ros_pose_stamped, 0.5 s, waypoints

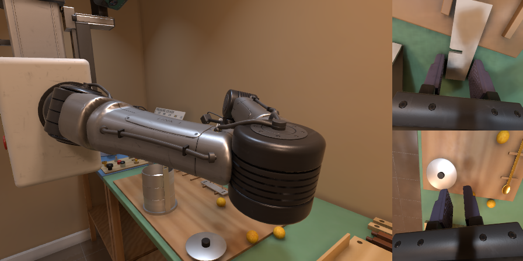R 377 -270 1098, -10 29 -95, 95 30 0, 20. L 637 280 876, -15 0 -99, -16 99 2, 40. Base. Camera -31 -741 1331, 55 81 -21, 82 -57 -3
right_pose: {position: {x: 0.3775, y: -0.2699, z: 1.0984}, orientation: {x: -0.583, y: -0.798, z: -0.090, w: 0.126}}
right_gripper: {position: 0.0199}
left_pose: {position: {x: 0.6371, y: 0.2804, z: 0.8764}, orientation: {x: 0.081, y: -0.994, z: -0.006, w: 0.073}}
left_gripper: {position: 0.0397}
base: {forward: 0.0000, left: 0.0000, turn_left: 0.000}

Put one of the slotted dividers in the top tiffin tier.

right_pose: {position: {x: 0.3779, y: -0.2698, z: 1.0987}, orientation: {x: -0.583, y: -0.798, z: -0.090, w: 0.126}}
left_pose: {position: {x: 0.6369, y: 0.2800, z: 0.8752}, orientation: {x: 0.082, y: -0.994, z: -0.007, w: 0.078}}
left_gripper: {position: 0.0317}
base: {forward: -0.0003, left: -0.0005, turn_left: 0.001}
